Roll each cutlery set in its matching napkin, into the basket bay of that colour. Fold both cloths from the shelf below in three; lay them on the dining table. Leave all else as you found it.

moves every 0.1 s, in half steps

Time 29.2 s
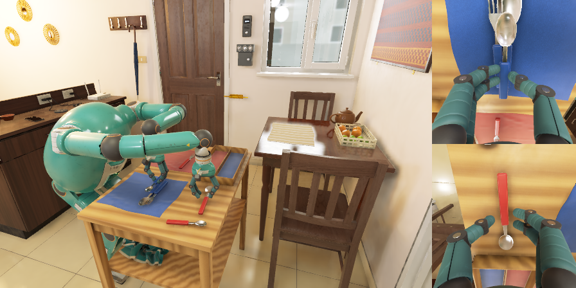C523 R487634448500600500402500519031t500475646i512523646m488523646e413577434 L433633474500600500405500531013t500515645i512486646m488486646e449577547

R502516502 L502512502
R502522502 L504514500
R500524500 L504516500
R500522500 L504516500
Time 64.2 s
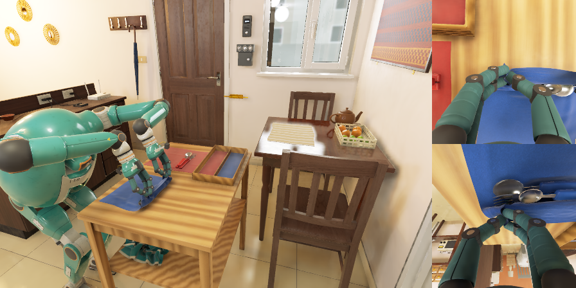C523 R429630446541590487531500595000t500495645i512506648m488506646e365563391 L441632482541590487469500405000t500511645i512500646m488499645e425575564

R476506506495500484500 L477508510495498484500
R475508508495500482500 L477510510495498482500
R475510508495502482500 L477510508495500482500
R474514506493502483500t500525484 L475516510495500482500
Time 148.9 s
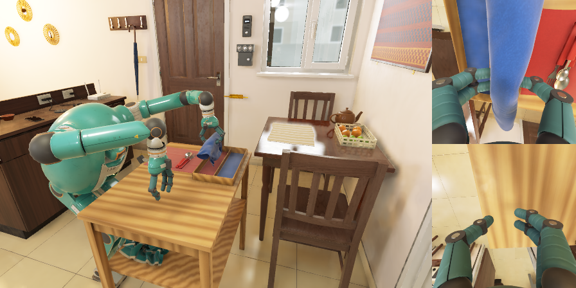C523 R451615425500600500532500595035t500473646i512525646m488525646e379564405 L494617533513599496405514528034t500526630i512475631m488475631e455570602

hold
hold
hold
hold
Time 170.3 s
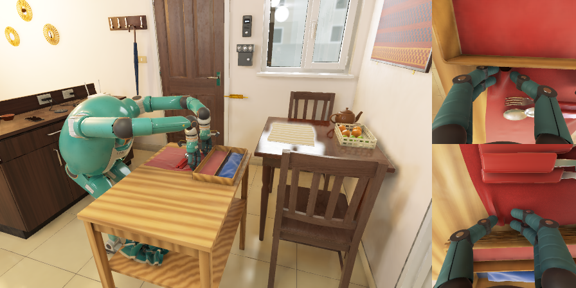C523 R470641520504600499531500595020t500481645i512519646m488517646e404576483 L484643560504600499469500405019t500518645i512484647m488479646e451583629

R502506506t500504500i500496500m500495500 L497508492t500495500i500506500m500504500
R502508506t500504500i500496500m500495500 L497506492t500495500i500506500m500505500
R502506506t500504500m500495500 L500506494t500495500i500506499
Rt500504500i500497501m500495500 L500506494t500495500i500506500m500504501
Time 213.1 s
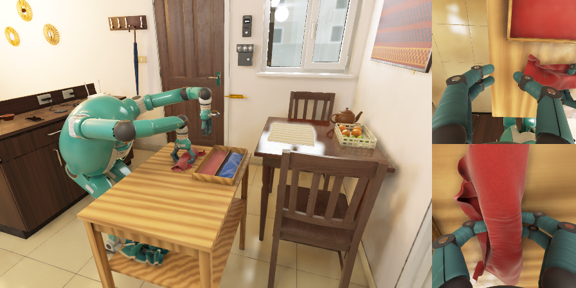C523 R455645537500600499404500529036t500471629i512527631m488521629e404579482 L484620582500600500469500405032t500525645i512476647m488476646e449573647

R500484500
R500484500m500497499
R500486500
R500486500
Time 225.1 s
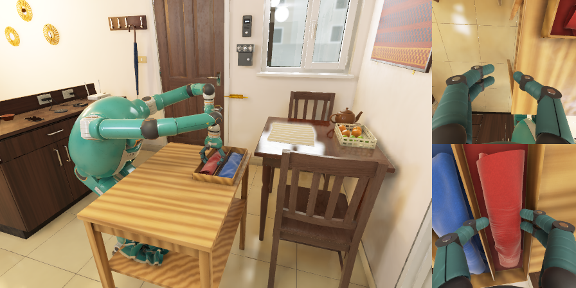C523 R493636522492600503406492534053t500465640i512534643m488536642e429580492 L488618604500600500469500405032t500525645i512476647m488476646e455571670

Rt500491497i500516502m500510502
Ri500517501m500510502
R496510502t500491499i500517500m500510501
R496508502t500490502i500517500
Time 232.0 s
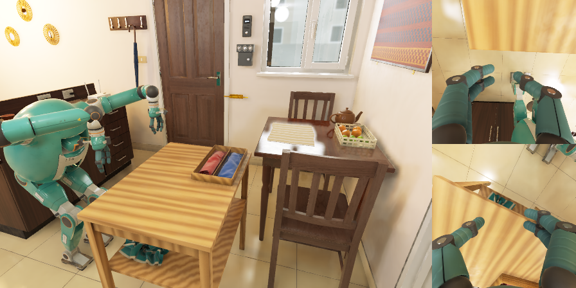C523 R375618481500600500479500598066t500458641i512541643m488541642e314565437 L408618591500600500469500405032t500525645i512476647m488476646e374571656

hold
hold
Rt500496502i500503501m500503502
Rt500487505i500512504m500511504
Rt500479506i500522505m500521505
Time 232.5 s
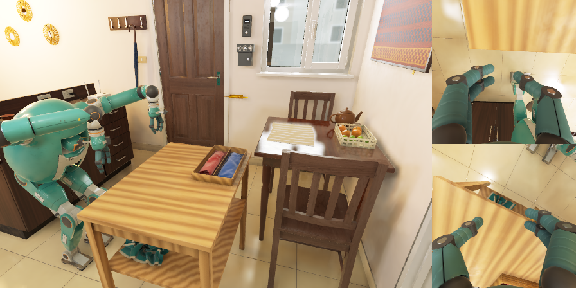C523 R375618481500600500479500598074t500454643i512545644m488545644e314565437 L407618591500600500469500405032t500525645i512476647m488476646e374571656

Rt500473503i500523504m500523504
Rt500481500i500521500m500521500
Rt500490499m500513499
Rt500493499
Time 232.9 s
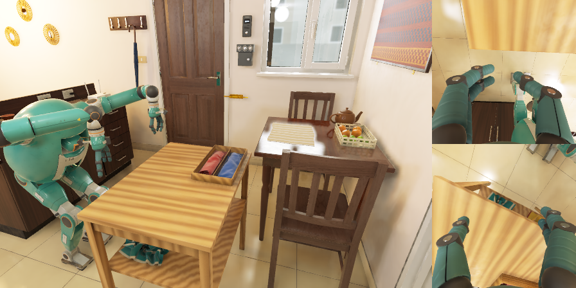C523 R375618481500600500479500598126t500428646i512572647m488571647e313565437 L407618591500600500469500405032t500525645i512476647m488476646e374571656

Rt500496499
Rt500498499
B500498500
B500492500
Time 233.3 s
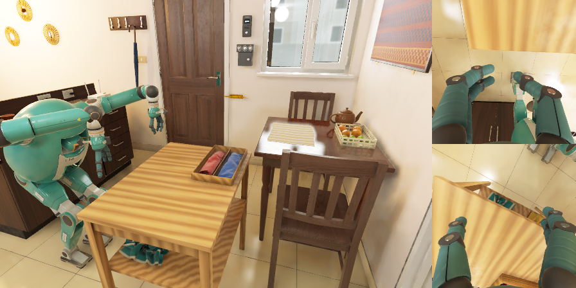C523 R375618481500600500479500598126t500425646i512573647m488574647e313565437 L407618591500600500469500405032t500525645i512476647m488476646e374571656

B500486500
B499479500
B499474499
B499471499
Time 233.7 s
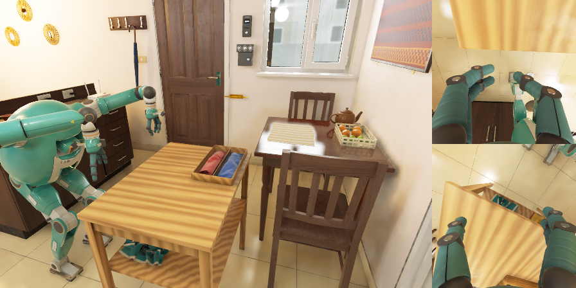C523 R372618472500600500479500598126t500425645i512573647m488574647e310565429 L404618582500600500469500405032t500525645i512476647m488476646e371571648

B498468499
B498466500
B498466500
B499467499
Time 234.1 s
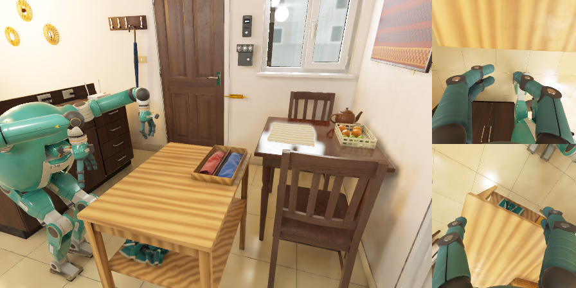C523 R366618458500600500479500598126t500425645i512573647m488574647e305565415 L399618568500600500469500405032t500525645i512476647m488476646e366571634

B499470499
B499474499
B499479500
B499483500
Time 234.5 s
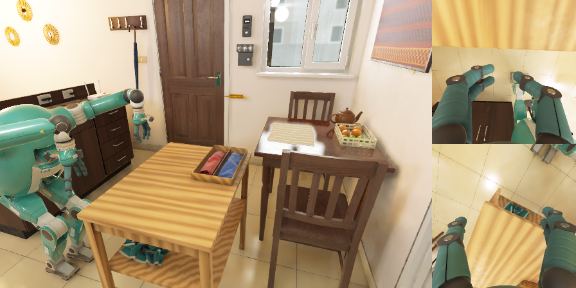C523 R362618447500600500479500598126t500425645i512573647m488574647e301565404 L395618557500600500469500405032t500525645i512476647m488476646e362571623

B499489500
hold
hold
hold
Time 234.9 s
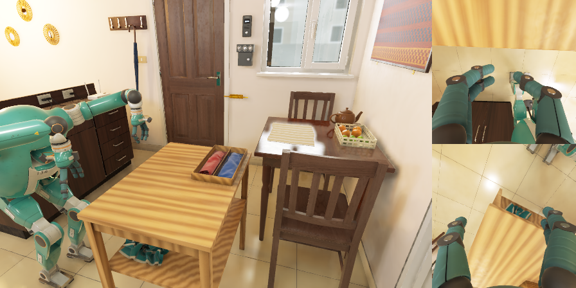C523 R361618444500600500479500598126t500425645i512573647m488574647e299565401 L394618554500600500469500405032t500525645i512476647m488476646e361571620

hold
hold
hold
hold
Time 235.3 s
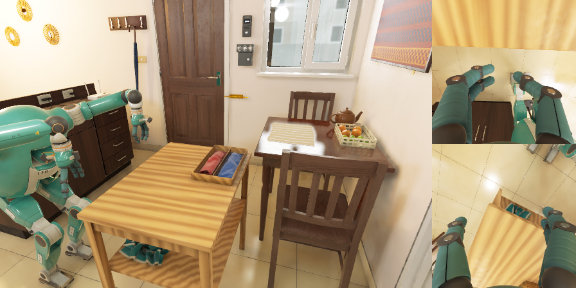C523 R361618444500600500479500598126t500425645i512573647m488574647e299565401 L394618554500600500469500405032t500525645i512476647m488476646e361571620

R494500504500502500500t500505500i500496500m500496500 L494500496t500503500i500497500m500497500
R489500511500504500500t500512500i500488500m500488500 L483500493
R480502522500508500500t500512500 L469502486
R470506532500514500500t500510500i500490500m500489500 L456504481
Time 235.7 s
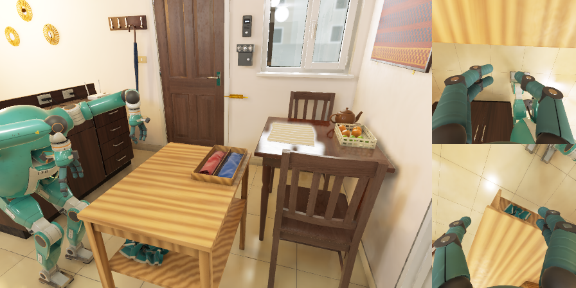C523 R358618447500600500483500598112t500435646i512563647m488564647e299565401 L390618553500600500469500405037t500527645i512473647m488474646e361571620

R463510541500516500500t500507500i500490500m500489500 L446508474
R461516545500518500500t500506500i500489500m500489500 L441514468
R467528543500520500500t500506500i500490500m500489500 L443522464
R475540538500520500500t500506500i500490500m500489500 L449528464
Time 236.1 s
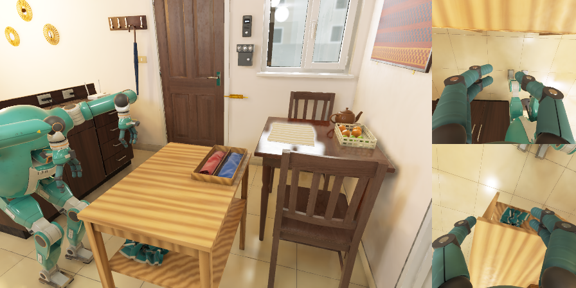C523 R350622456500600500497500600092t500443646i512552647m488552647e299565401 L378621546500600500469500405038t500528645i512473647m488473646e362571618

R482552529500518500500t500507500i500489500m500489500e512510505 L459540465
R488558523500516498500t500508500i500489500m500489500 L468552470500500500500
R492560521500512498500t500508500i500489500m500489500 L474560474498500498500
R493562517500510498500t500509500i500488500m500488500 L478562476e511518485
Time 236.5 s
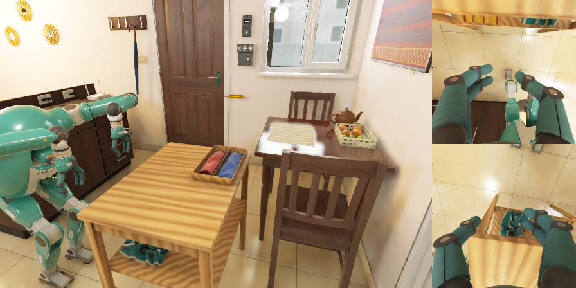C523 R347635462501600499509501600071t500451646i512540647m488539647e302569402 L370632539501600500469500405038t500528645i512473647m488473646e365576614

R495564514500510498500t500509500i500488500m500488500 L480564477500500498500
R495564512500510498500t500509500i500495500m500495500 L484564477500500496500
R499562512500510496500t500511500i500494500m500495500e517522507 L486566479
R501564512500510496500t500512499 L488566477498500498500
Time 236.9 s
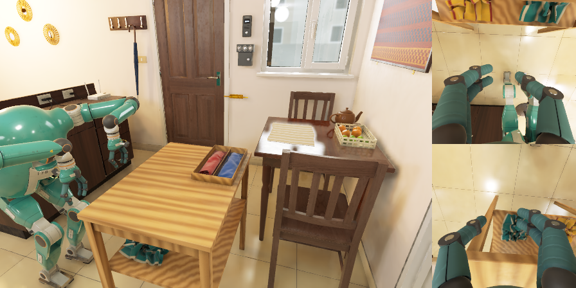C523 R347649465503600498517501599051t500462646i512530647m488530647e306575403 L366646534503600500469501405038t500528645i512473647m488473646e368581608

R503564512500510496500t500501499i500496499m500496499 L490566475498500496500
R503564510500510494500t500504499i500494499m500494499 L492566475498500494500
R503562508497510492500t500501500i500499500m500499500 L494564474497500492500
R503564508497508490500t500507499i500497499m500497499 L496564476497500492500
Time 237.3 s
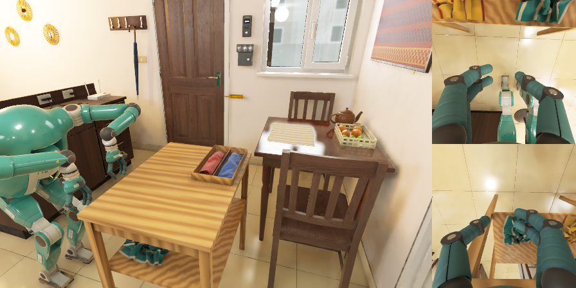C523 R347663467507600497524501597040t500468645i512525646m488525646e310583405 L364661528507600498469500405038t500528645i512473647m488473646e371590602

R503564508497508490500t500502500i500502500m500502500 L496566476495500490500
R503564508499508490500t500502500i500499500m500499500e513536511 L496566476495500488500
R505564508499506488500t500501501i500502501m500502501 L498566476495500488500
R504564506497504488500i500502500 L500566478497500488500
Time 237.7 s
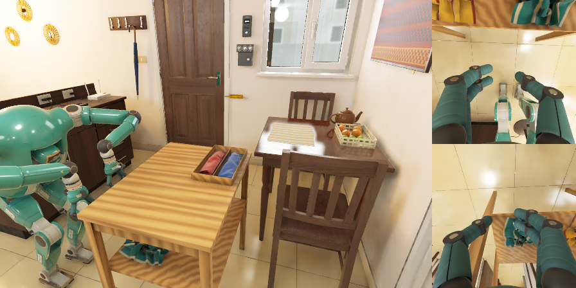C523 R348677469515599495530500595037t500471645i512525647m488525646e313592407 L364676523514599495469500405038t500528645i512473647m488473646e372601597

R506564506495502488500m500502500 L502566478497500488500e498542474
R510562505497500488500i500501500 L502566478495500488500e496542476
R514562503497500488500 L510564479495500488500e494542478
R520560498495500486500 L516564479495500488500e492542479
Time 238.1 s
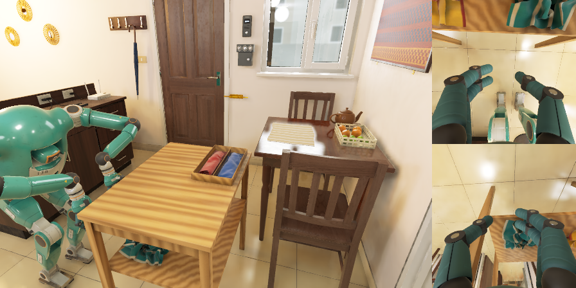C523 R351692470523597492531500595038t500472646i512527647m488527647e315602411 L365691518523597493469500405038t500528645i512473647m488473646e371610591

R526558498495500486500 L524562476495500486500
R530556496497500488500 L528558478495500486500
R530548496497500488500 L530550480495500488500
R526540496497500490500 L527542484495500490500
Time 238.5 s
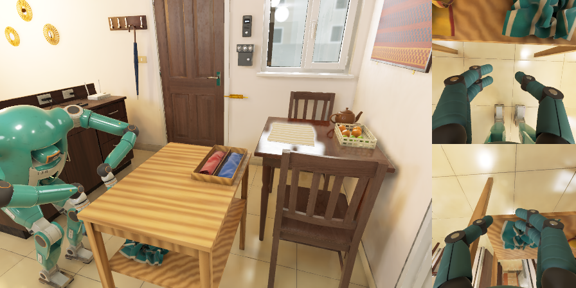C523 R357704469532594489531500595038t500472646i512527647m488527647e315611415 L371703513532594490469500405038t500528645i512473647m488473646e369619586

R520528496497500492500 L519530488497500492500
R512516497 L511516493
R506506498 L506508496500500498500
R500502500
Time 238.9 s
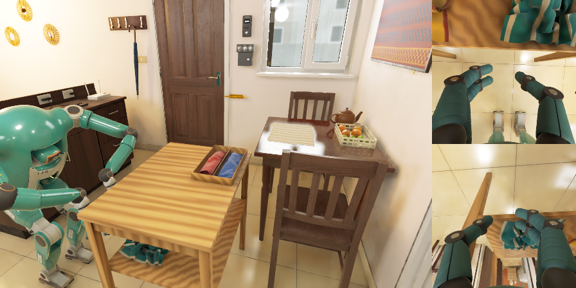C523 R361708468535593488531500595038t500472646i512527647m488527647e315614416 L374708511535593489469500405038t500528645i512473647m488473646e368622584

hold
hold
R502500498500500498500t500501500 L504502498500500498500
R502500496502500498500t500504499i500497499m500497499 L511506493500500496500t500497499i500503499m500502499
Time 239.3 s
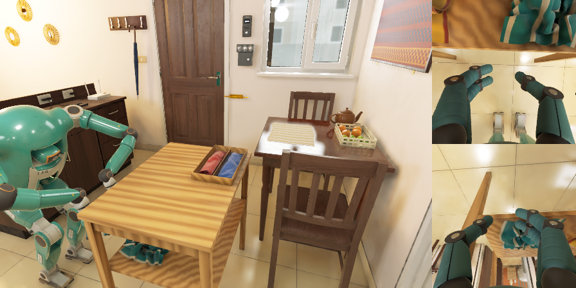C523 R361708468536593488531500595037t500473646i512527647m488527647e315615416 L375708511536592489469500405038t500528645i512473647m488473646e368622584

R503502490504500498500t500502500i500498500m500498500 L523510486502500496500t500498500i500502500m500502500
R505504486504500496500t500504499i500497500m500497500 L532514479504500494500t500497500i500503500m500502500
R507506481504500496500t500499500i500499500m500499500e489494487 L540518473503500492500t500493499i500505499m500505500
R506506479506500496500t500499500e489494487 L546522470505500492500t500499500i500501500m500501500
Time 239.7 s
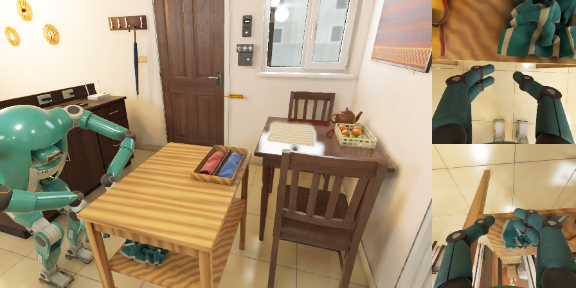C523 R362709465538592491531496595032t500475645i512525646m488525646e313614414 L383712506541591491469504405029t500523645i512477646m488477646e367624578

R508504477506500494500 L552522470506500494500t500502500i500499500
R506506479506500494500 L550522470506500498500t500504501m500498501
R507504483506500494500 L546518474506500498500
R507504483504500496500 L538516479504500498500
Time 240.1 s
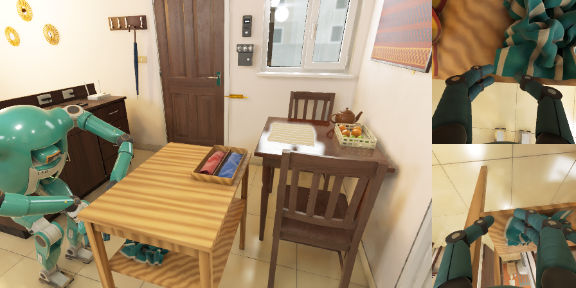C523 R364710461543590495531491595033t500474645i512524646m488525646e310614410 L394717500543590495469510405034t500526645i512475646m488475647e365626568

R505504488502500498500 L527512486502500498500
R504502494502500498500 L515506491502500498500
L508502495
hold
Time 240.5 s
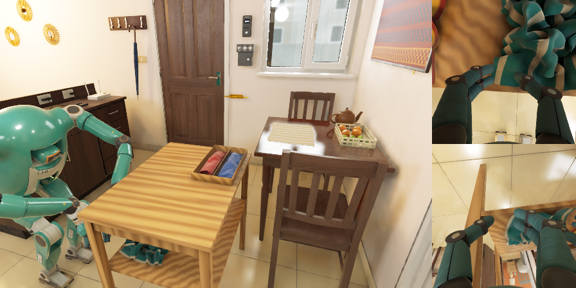C523 R364710459544590496530489595033t500474645i512524646m488525646e308614409 L397718498544590496469511405034t500526646i512475646m488475647e364627564

hold
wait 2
L500504500
L500506500
L500508500500500502500
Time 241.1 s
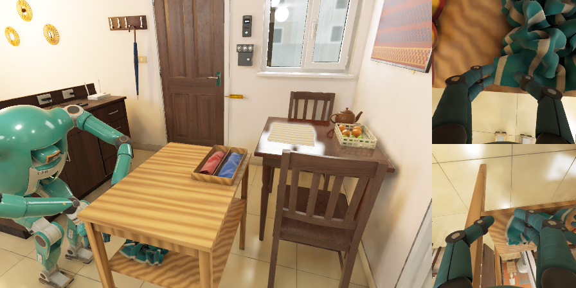C523 R364710459544590496530489595033t500474645i512524646m488525646e308614409 L397719498544590496469511405034t500526646i512475646m488475647e364627564

L502510500
L502512500
L500512500
L502512498
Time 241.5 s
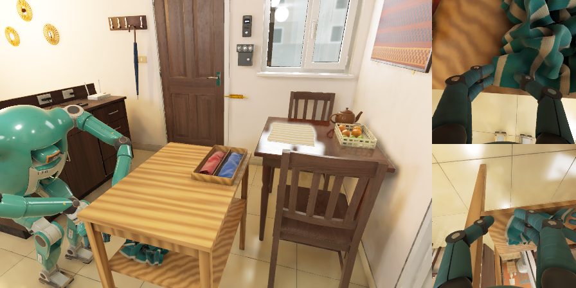C523 R364710460544590496530489595033t500474645i512524646m488525646e308614409 L397721498543590496469511405034t500526646i512475646m488475647e363628563

L502510498
L502508500
L500500500
hold
hold
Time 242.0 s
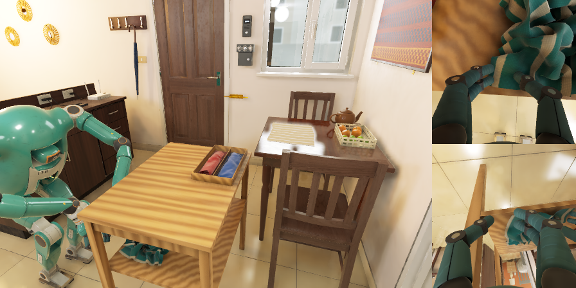C523 R364710460544590496530489595033t500474645i512524646m488525646e308614409 L397722498543590496469511405034t500526645i512475646m488475647e362629563

Lt500501500
hold
hold
hold
L500502502
L500504502
L500506502
hold
L500506502t500501501
hold
hold
Lt500502501
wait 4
L500506502500500502500t500503501
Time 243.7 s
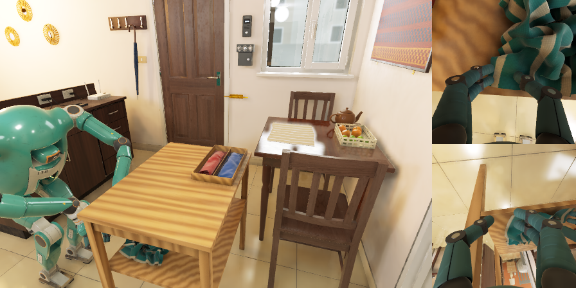C523 R364710460544590496530489595033t500474645i512524646m488525646e308614409 L397722498543590495469510405033t500525645i512475646m488475647e362629563

L500506504498500502500
L500506502496498502500
L500508502496498502500
L500508500498500500500
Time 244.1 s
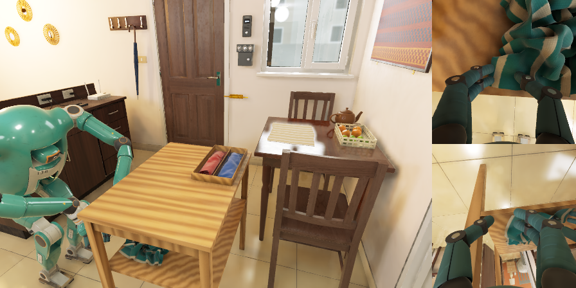C523 R364710460544590496530489595033t500474645i512524646m488525646e308614409 L398722498542591494470507405035t500527646i512475646m488476646e363629564

L498506500
hold
Lm500499500
Lt500501500
L498508500
Lm500499501
Lt500501500
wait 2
Lt500495500i500504500m500504501
L498506498
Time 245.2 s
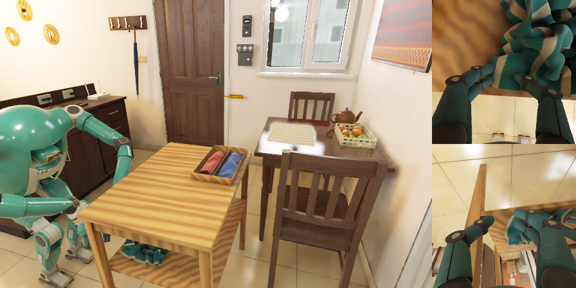C523 R364710460544590496530489595033t500474645i512524646m488525646e308614409 L397722498543590494470508405034t500527646i512476646m488475646e363629564

L498508496502500500500t500495500i500504500
L498508494t500495500i500504500m500505500
L498506494502500500500t500495500i500504500
L498506494t500495500i500504501
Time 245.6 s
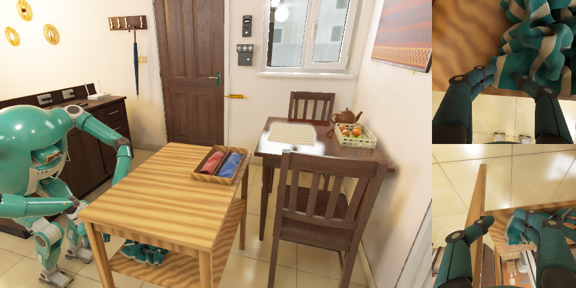C523 R364710460544590496530489595033t500474645i512524646m488525646e308614409 L397722498543590496470510405025t500520646i512481646m488476647e362629562

L496506494500500500500t500495500i500504501m500506500
L496506494502502500500t500495500i500505500
L495506492t500495500i500506500m500507500
L495506492500500500500t500495500i500506500m500508499
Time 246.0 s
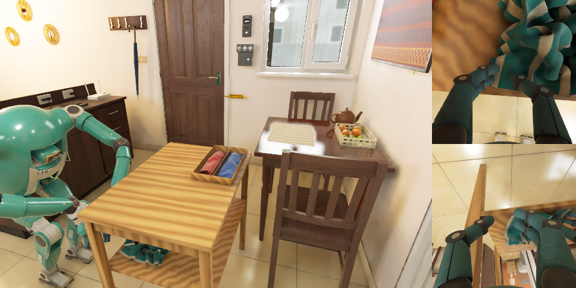C523 R364710460544590496530489595033t500474645i512524646m488525646e308614409 L397722497544590498469513406016t500514646i512486647m488476648e362629561

L496506494502500500500t500495500i500506500
L498506494502500500500t500495500i500506500m500508499
L498506494t500495500i500506500m500508499
Lt500495500i500506500
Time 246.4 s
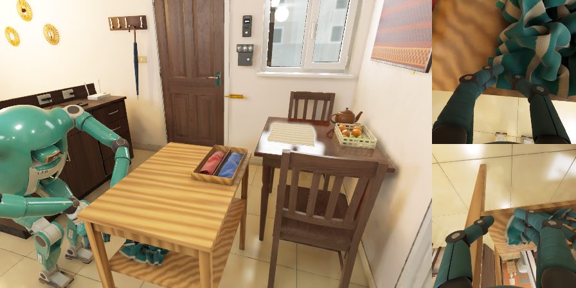C523 R364710460544590496530489595033t500474645i512524646m488525646e308614409 L397722496544590500470515406005t500508646i512492647m488479648e361630559

Lt500495500i500506499m500508499
Lt500495500i500506499
Lm500508499
Lt500496499
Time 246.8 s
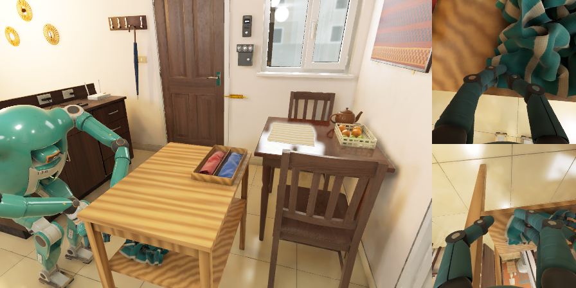C523 R364710460544590496530489595033t500474645i512524646m488525646e308614409 L397722496544590500470515406000t500504646i512496648m488482648e361629559

Lm500508499
Lm500508499
hold
Lm500508499
L496508498m500509499
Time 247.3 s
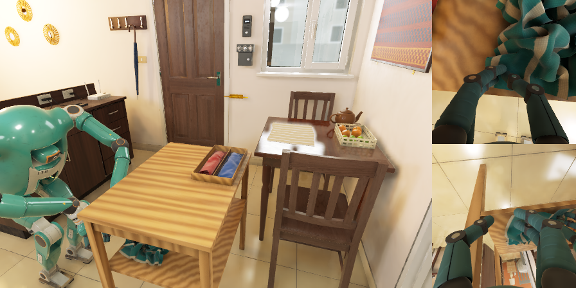C523 R364710460544590496530489595033t500474645i512524646m488525646e308614409 L397722496544590500470515406000t500504646i512496648m488484648e361629559

Lt500497499
Lm500509498
Lm500510498
Lt500501499i500500499
hold
Lt500501499m500509498
Lm500509498
